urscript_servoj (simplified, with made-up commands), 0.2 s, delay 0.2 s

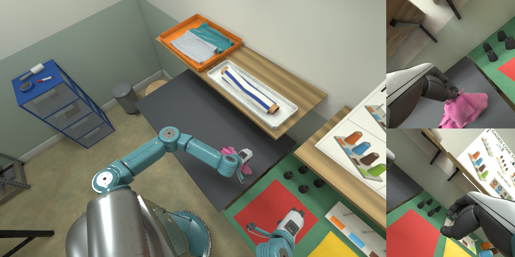R joints 93 63 -80 127 45 -74 69, 526 -243 283, 26 0 -97, 97 0 26, 30, tips 15 25 124, 21 69 126, 4 69 125. L joints 83 14 -84 86 32 -84 82, 604 35 169, 13 2 -99, -98 -15 -13, 0, tips 13 -41 125, 22 -49 125, 3 -49 126. Torso joints 301. Base. Camera 300 -132 1073, 21 47 -86, 79 -59 -13
right: servoj([1.6245, 1.0972, -1.3906, 2.2215, 0.7820, -1.2944, 1.1973])
right: rq_move(176)
right: set_thumb([0.015, 0.025, 0.124])
right: set_index([0.021, 0.069, 0.126])
right: set_middle([0.004, 0.069, 0.125])
left: servoj([1.4560, 0.2409, -1.4712, 1.4977, 0.5666, -1.4635, 1.4346])
left: rq_move(255)
left: set_thumb([0.013, -0.041, 0.125])
left: set_index([0.022, -0.049, 0.125])
left: set_middle([0.003, -0.049, 0.126])
set_torso([0.301])
set_base([0.000, 0.000, 0.0000])

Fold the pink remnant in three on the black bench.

right: servoj([1.6247, 1.0966, -1.3908, 2.2215, 0.7816, -1.2957, 1.1972])
right: set_thumb([0.015, 0.024, 0.124])
left: servoj([1.5144, 0.3586, -1.4233, 1.7165, 0.5805, -1.5671, 1.4225])
left: set_thumb([0.020, -0.079, 0.105])
left: set_index([0.018, -0.025, 0.112])
left: set_middle([0.006, -0.034, 0.118])
